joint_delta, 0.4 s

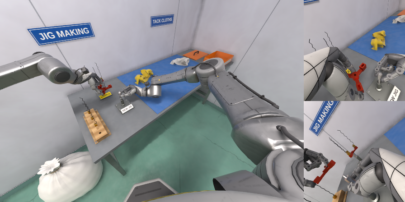R joints 82 36 -104 69 -129 -32 -52, 675 85 102, -31 94 -14, 95 31 -4, 2, tips 16 36 134, 18 61 136, 7 49 68, -11 47 60. L joints 71 69 -63 101 -104 52 -121, 656 174 176, 0 -38 -92, -100 1 0, 34, tips 13 -14 134, 16 -80 135, 7 -49 68, -11 -47 60. Torso joints 652. Base. Camera 136 -15 553, 69 -14 -71, -20 -98 0

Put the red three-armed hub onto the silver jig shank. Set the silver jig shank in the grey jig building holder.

R485489500482494491496498t503515495i502486495m500499500r500500500 L513464495505464518547485t498485498i501514497m500500500r500501500 B500500500
